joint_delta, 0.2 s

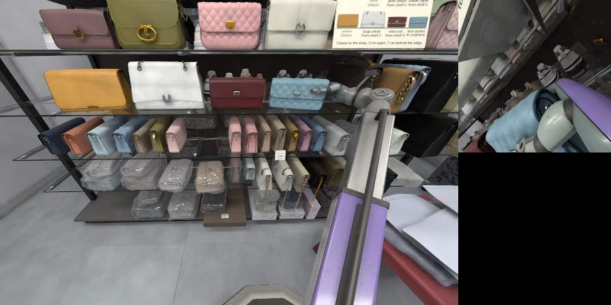R joints 36 118 269 82 -76 27, 745 -218 974, 26 97 -2, 97 -26 4, 60, tips 15 5 124, 21 81 123, 3 78 123, -13 78 120, -28 89 104. Torso joints 102. Base. Head -2 33. Camera 45 167 1102, 84 -3 -55, -3 -100 0

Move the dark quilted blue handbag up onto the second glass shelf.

R501500501500499502502t500499500i500503500m500503500r500503500l499502500 B500500500 E500500
